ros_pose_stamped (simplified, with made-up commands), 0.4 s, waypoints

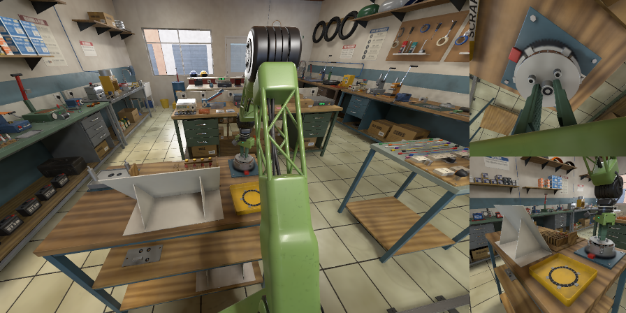R 784 -208 84, 0 0 -100, 84 54 0, 21. Base. Head -22 32. Camera 23 161 622, 78 -31 -54, -37 -93 0
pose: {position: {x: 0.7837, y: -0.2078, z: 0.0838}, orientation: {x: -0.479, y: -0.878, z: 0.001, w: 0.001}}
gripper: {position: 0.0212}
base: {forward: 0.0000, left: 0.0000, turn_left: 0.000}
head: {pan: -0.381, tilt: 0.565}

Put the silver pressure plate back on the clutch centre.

pose: {position: {x: 0.7833, y: -0.2077, z: 0.0711}, orientation: {x: -0.479, y: -0.878, z: 0.000, w: 0.001}}
gripper: {position: 0.0096}
base: {forward: 0.0000, left: -0.0001, turn_left: 0.000}
